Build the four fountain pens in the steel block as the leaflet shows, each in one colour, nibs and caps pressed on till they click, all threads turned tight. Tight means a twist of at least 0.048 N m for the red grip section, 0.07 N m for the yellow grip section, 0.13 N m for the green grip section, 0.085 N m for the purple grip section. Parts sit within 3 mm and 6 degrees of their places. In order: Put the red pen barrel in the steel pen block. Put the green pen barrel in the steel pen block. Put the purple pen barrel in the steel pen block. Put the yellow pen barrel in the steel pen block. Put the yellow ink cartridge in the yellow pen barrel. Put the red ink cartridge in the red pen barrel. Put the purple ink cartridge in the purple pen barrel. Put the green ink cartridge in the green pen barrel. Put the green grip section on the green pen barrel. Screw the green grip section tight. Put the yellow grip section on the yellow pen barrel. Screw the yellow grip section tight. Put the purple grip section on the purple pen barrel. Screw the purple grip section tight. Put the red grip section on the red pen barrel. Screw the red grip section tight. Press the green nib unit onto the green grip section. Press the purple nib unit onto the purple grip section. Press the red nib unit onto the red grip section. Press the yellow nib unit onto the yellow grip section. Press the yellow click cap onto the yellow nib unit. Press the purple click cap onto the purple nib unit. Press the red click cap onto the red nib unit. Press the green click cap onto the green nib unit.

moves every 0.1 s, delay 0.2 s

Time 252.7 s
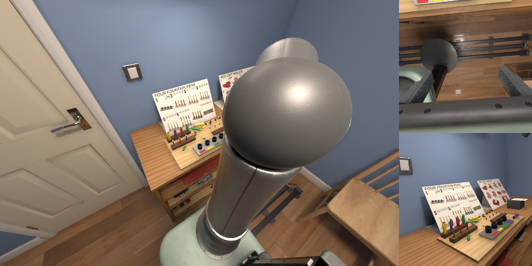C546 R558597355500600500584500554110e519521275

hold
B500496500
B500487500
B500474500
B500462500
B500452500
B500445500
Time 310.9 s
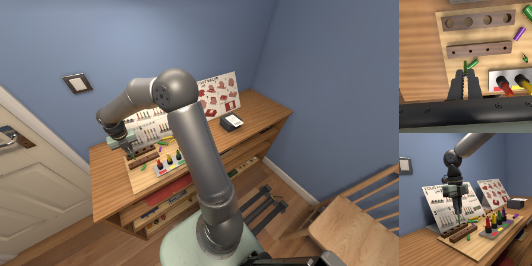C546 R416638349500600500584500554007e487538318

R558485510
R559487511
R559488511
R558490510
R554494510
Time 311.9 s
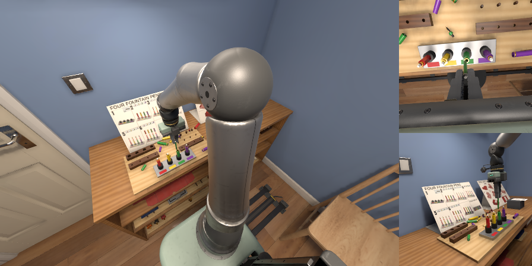C546 R470629359500600500584500554007e513524295

hold
R499504500
R499509500501500499500
R500514500
R500518500
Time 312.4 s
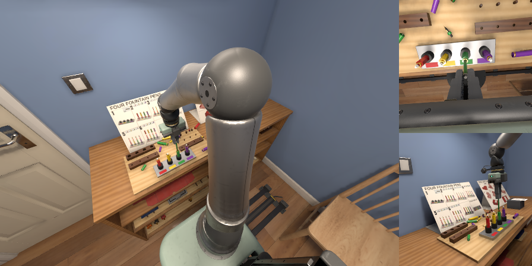C546 R470631359501600500584499554007e513524296

R501523500
R500526500e501506520
R500523500
R500517500
R500509499
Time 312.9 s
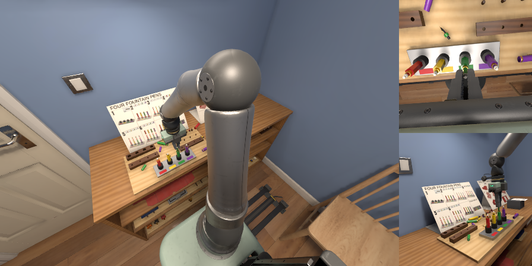C546 R470643359501600501584499554007e512526303

hold
hold
hold
R500500500500500500512
hold
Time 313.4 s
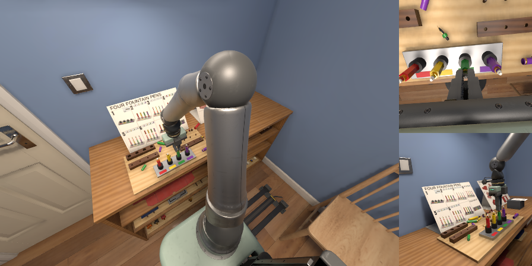C546 R470646359501600501584499554007e512527306

hold
hold
hold
hold
hold
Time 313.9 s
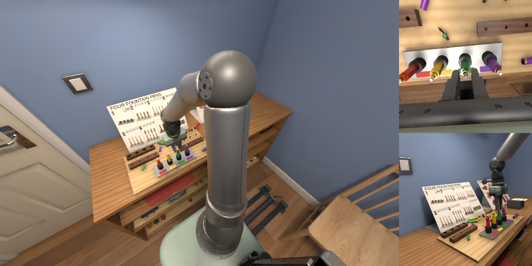C546 R470646359501600501584499554019e512527306

hold
R500487500
R498476500500498499500
R492478496501491494500
R485485492501483488500
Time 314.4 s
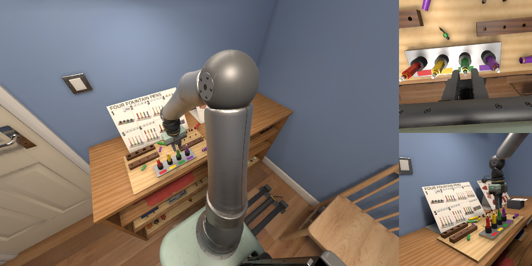C546 R470641359502600501584498555019e512526303

R479491489501478485500
R477494489502476483500
R477496489502476483500
R476498489502476483500
R476500490502475483500
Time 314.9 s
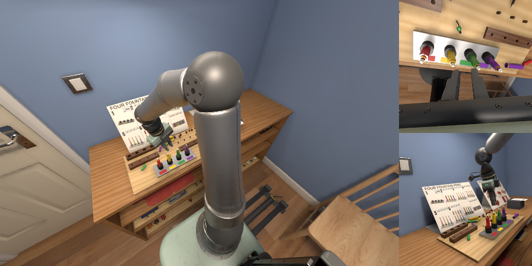C546 R459635354528596510552477582019e504528305

R475501490502475483500
R476503490502475483500
R475505490502475483500
R475506491502476482500
R475508492502476483504e468519511
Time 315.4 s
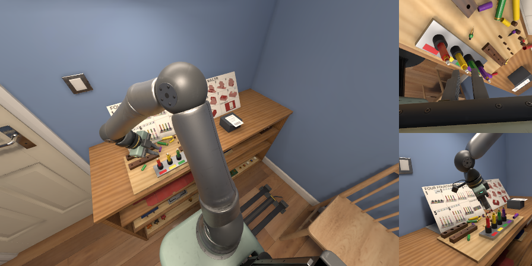C546 R445636348547582532498465594019e488534311

R476511492502475483500
R477513493502475483500
R477515493502475483500
R479518495502475483500
R481520496502476483500
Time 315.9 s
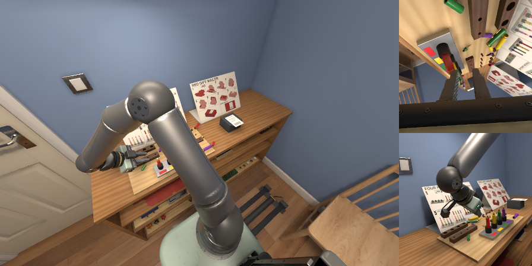C546 R432643344550563559444471578023e470545314

R482522497502476483500
R485524498502475484500
R487525499502476485500e479521501
R491525501501482488500
R495522503501488492500
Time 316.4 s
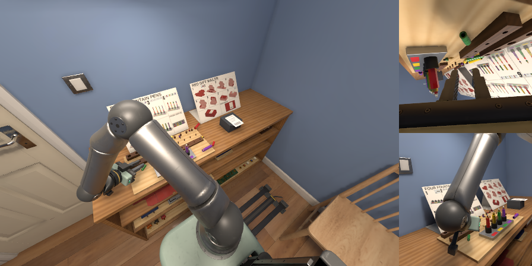C546 R423655342534546582409493542023e455557314

R498512501501494496500
R500504500
hold
hold
R501506504
R502513508
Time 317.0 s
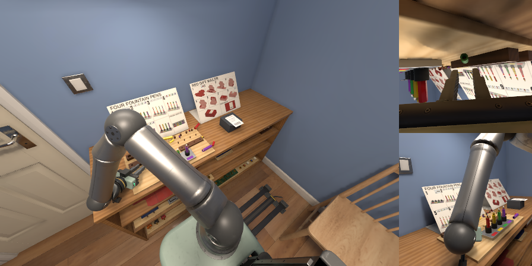C546 R421661343528543586405500531023e452562314

R502514508
R502511506
R502506504
hold
hold
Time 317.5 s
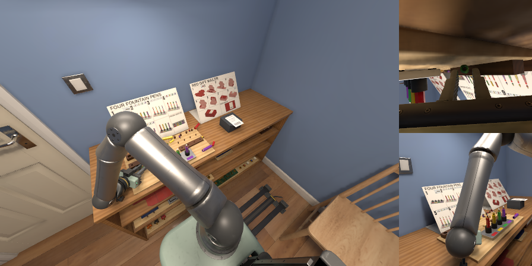C546 R422667346528543586405500532023e450566316

R500500500500500500494
hold
hold
hold
R500500500500500500492
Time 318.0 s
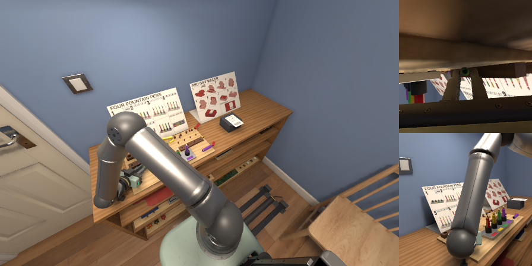C546 R422667346528543586405500532017e450566317

hold
hold
hold
R501487500497501502500
R504474500493502505500
R509466501486505510500
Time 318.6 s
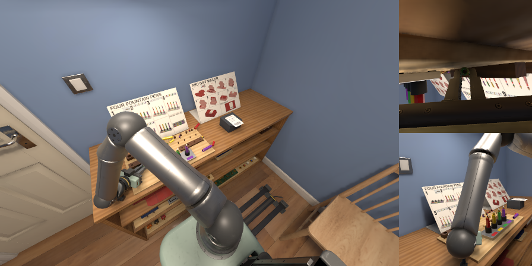C546 R423667346528544585405500532013e450565316

R513466502481508515500e559453505
R518466504478510517500
R521469505477509517500
R525472506477509517500
R529475507477510517500
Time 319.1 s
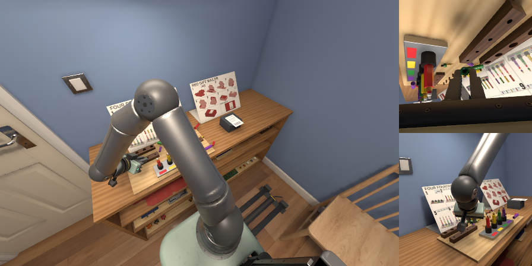C546 R429648348523574563412489545013e476543317

R531480508477510518500
R533484509478509518500e544480469
R535488510478509517500e531485469
R535491510477509517500e526492483
R535495511477509518500
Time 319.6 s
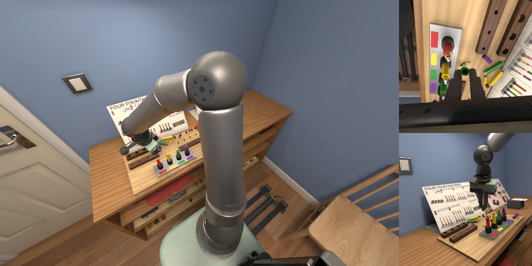C546 R448636353499598519428486568013e511526302

R536498511478509518500
R535502511478509517500
R532505510479508516500
R523509507485506512500
R513512504492503507500
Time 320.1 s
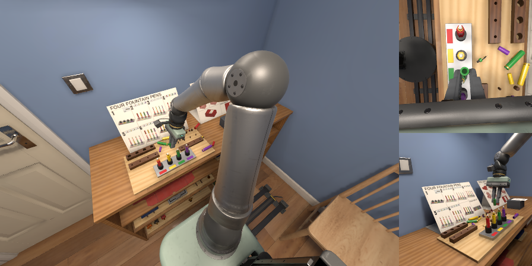C546 R467636359467592481444497583013e529529309

R505509502497501503500
hold
hold
R500500500500500499500
hold
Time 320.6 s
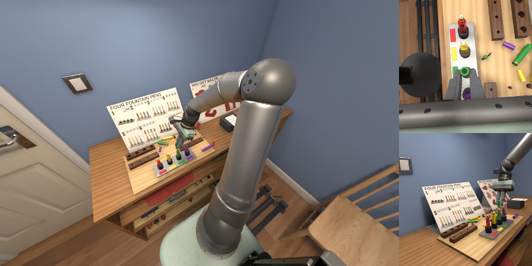C546 R471639360460588475446499584013e535532315

hold
R500503500
R500508500
R500510500
R500510500
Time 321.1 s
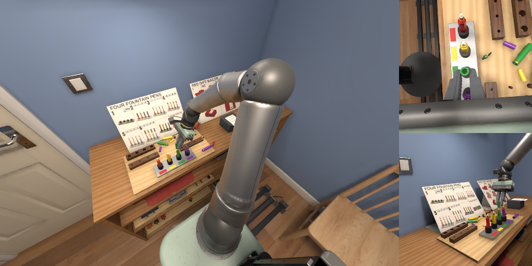C546 R471640360461588475446500584013e534533315

R500506500
R500502500
hold
hold
R500500500498500500500
R500500500497500500500
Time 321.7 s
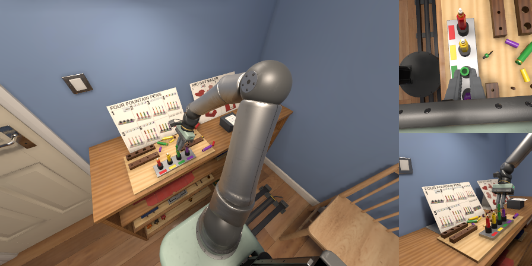C546 R471643360461588475446500584013e535534318

R500501501
R500502500
R500503500
R500503500
hold
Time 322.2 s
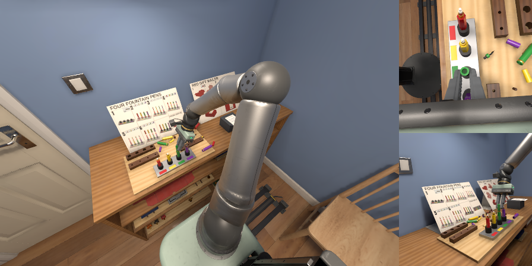C546 R471644360461588473446502584013e535535320

hold
hold
hold
hold
hold
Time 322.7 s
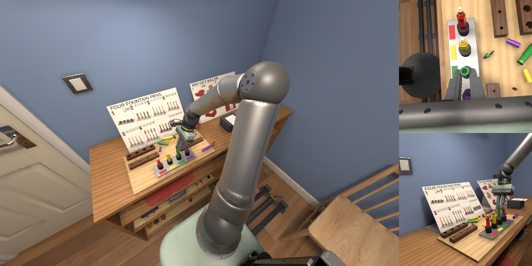C546 R471644360461588473446502584013e535535320

R500500500499500500513
hold
hold
hold
hold
hold
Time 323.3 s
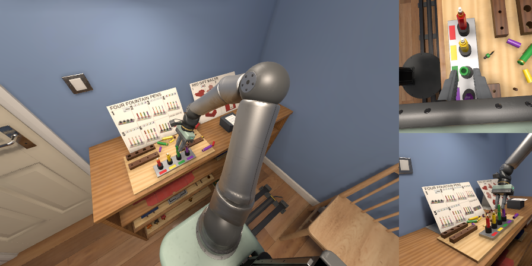C546 R471644360460588472446503584026e536536320

R499500499505500494500
R499500499510500486500
R498499498513500480500
R499499499515500478500
R498498499514499480500
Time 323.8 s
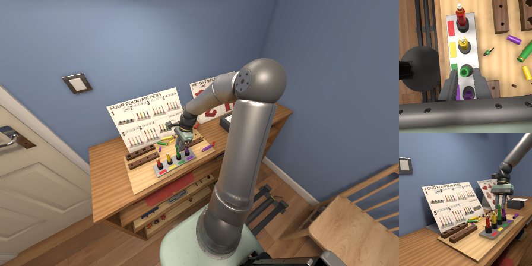C546 R471645360473595481447502585026e526530313

R499499499511499485500
R500500500506500492500
hold
hold
R500500500500500500483
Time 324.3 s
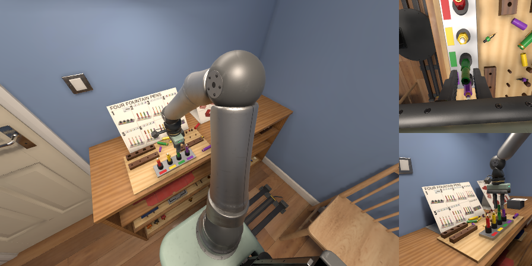C546 R470644359500600500446500584026e515527307

hold
hold
hold
R500500500500504500500
R500500500500523500500
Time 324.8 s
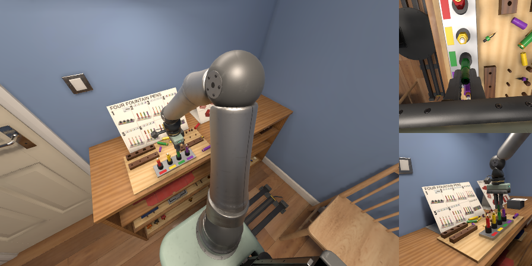C546 R470644359500600500446500584013e515527307

R500500500500544500500
R500500500500553500500
R500500500500554500500
R500500500500554500500
R500500500500554500500
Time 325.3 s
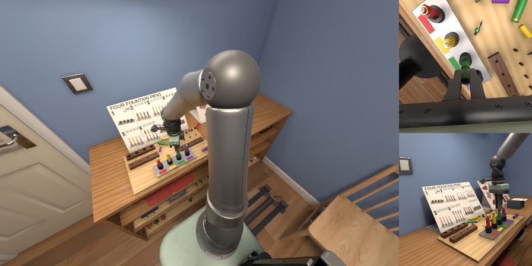C546 R470644359500600500500500600013e513527305

R500500500500554500500
R500500500500554500500
R500500500500555500500
R500500500500555500500
R500500500500554500500
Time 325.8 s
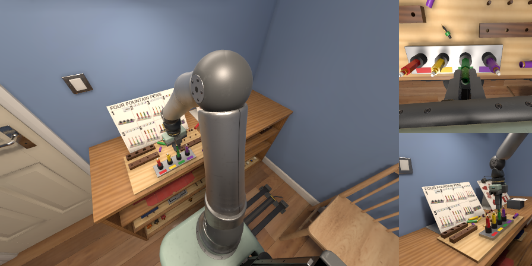C546 R470644359500600500586500551013e509526303

R500500500500554500500
R500500500500554500500e498500499
R500500500500555500500
R500500500500555500500
R500500500500554500500
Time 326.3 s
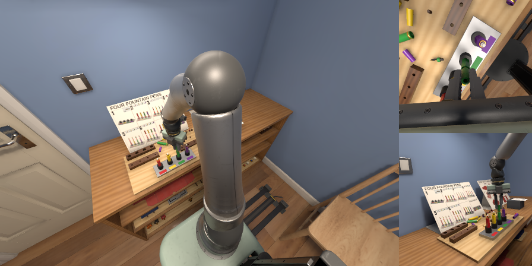C546 R470644359500600500587500451013e506526301

R500500500500554500500
R500500500500554500500
R500500500500554500500
R500500500500551500500
R500500500500532500500
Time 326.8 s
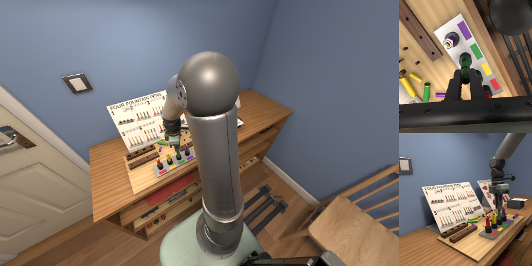C546 R470644359500600500501500400013e503526300

hold
hold
R500500500500500500500
hold
R500500500500500500510
R500500500500500500509
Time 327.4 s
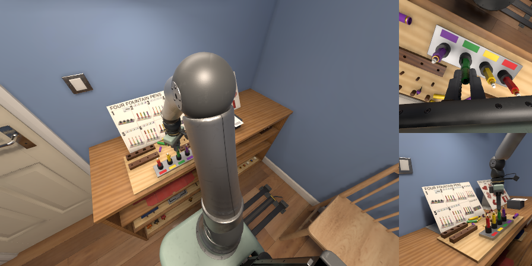C546 R470644359500600500454500411013e502526299

hold
hold
R500500500500496500500
R500500500500477500500
R500500500500456500500
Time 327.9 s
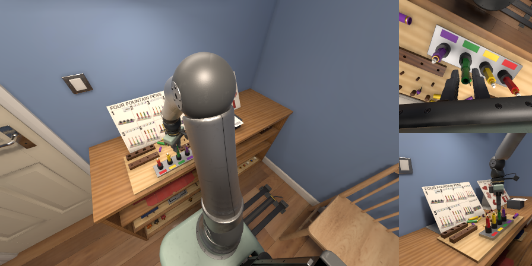C546 R470644359500600500455500411022e502526299

R500500500500447500500
R500500500500446500500
R500500500500446500500
R500500500500446500500
R500500500500446500500
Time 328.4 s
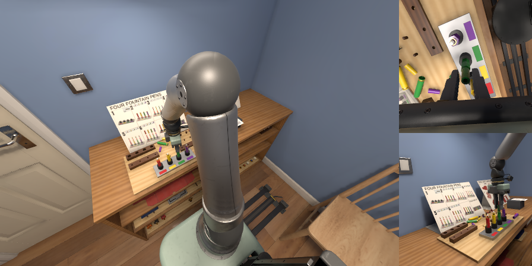C546 R470644359500600500548500412022e504526300

R500500500500446500500e508500505
R500500500500445500500
R501500500499445500500
R500500499499446500500
R500500500500446500500
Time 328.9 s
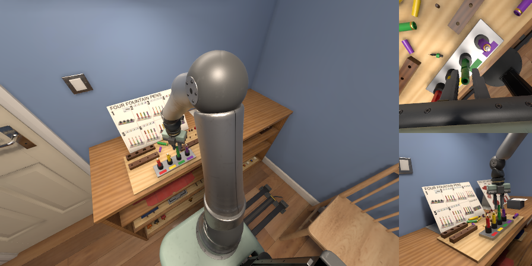C546 R470644359500600500599500487022e507526302

R500500500500446500500
R500500500500446500500
R500500501500445500500
R500500500500445500500
R500500500500446500500
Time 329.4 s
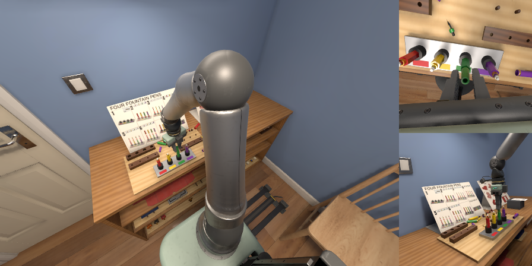C546 R470644359500600500552500585022e510526304

R500500500500446500500e510502505
R500500500500446500500
R500500500500446500500
R500500500500445500500
R500500500500445500500
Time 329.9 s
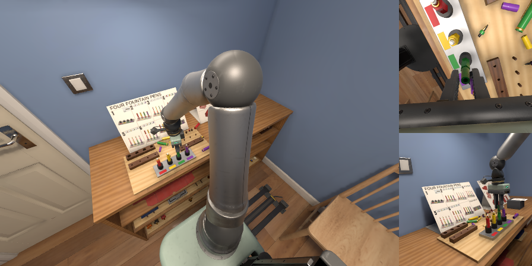C546 R470644359500600500452500588022e515527307

R500500500500446500500
R500500500500446500500
R500500500499446500500e515505511
R500500500499450500500
R500500501500469501500
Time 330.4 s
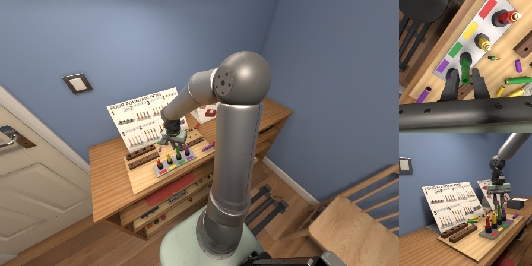C546 R470644359500600500401500513022e519528309

R500500500500489501487
hold
hold
hold
R499500499500504500500
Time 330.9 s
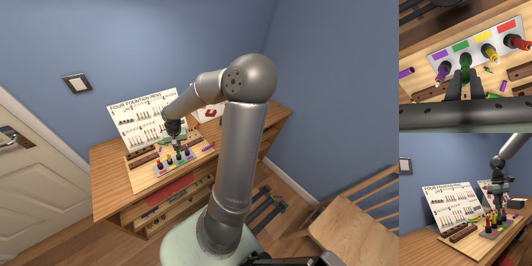C546 R470644359500600500403500475013e524530312

R499500499500523500500
R500501500500544500500
R500501500500553500500
R500500500500554500500
R500500500500555500500
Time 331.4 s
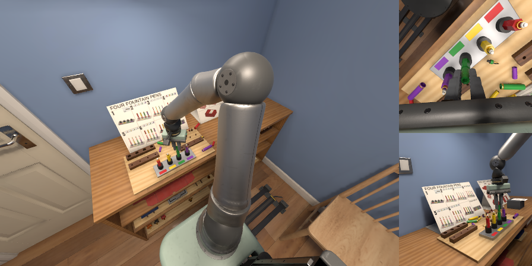C546 R470644359500600500402500520013e521529310

R500500500500555500500
R500501500500554499500
R500501500500554499500
R500500500500554500500
R500500500500555500500
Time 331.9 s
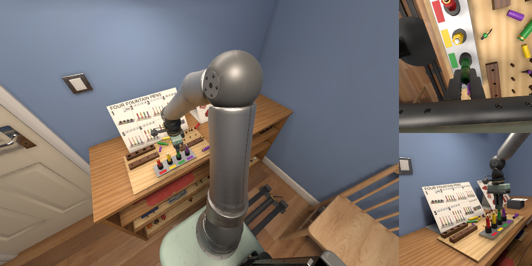C546 R470644359500600500478500598013e513527306

R500501500500555500500
R500501500500554500500
R500500500500554500500
R500500500500555500500
R500500500500555500500
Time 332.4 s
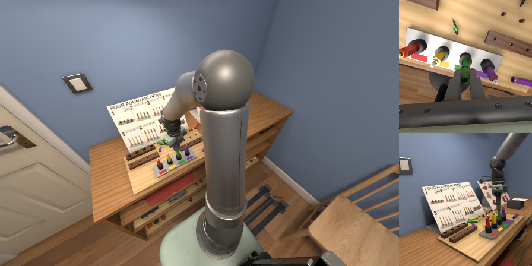C546 R470644359500600500574500568013e509526303

R500501500500554500500
R500501500500554500500
R500500500500555500500e498500500
R500500500500554500500
R500501500500554500500
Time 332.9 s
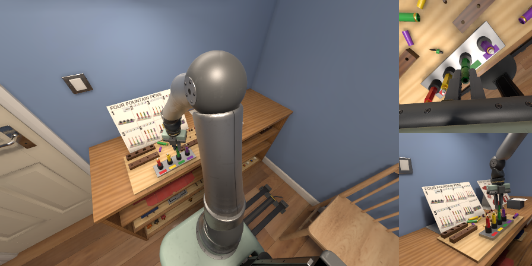C546 R470644359500600500598500480013e507526302

R500501500500555500500
R500500500500554500500
R500500500500554500500
R500501500500555500500
R500501500500555500500
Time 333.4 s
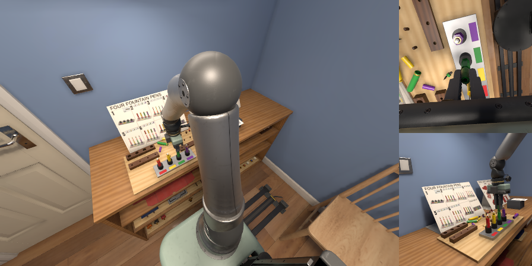C546 R470645359500600500522500402013e504526300

R500500500500550500500
R500500500500531500500
hold
R500500500500502500500
hold
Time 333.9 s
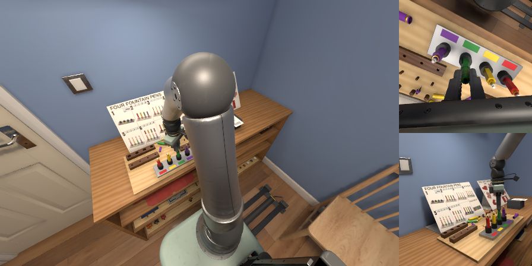C546 R470645359500600500454500411013e502526299

hold
R500500500500499500510
R500500500500499500509
R500500500500500500500
hold
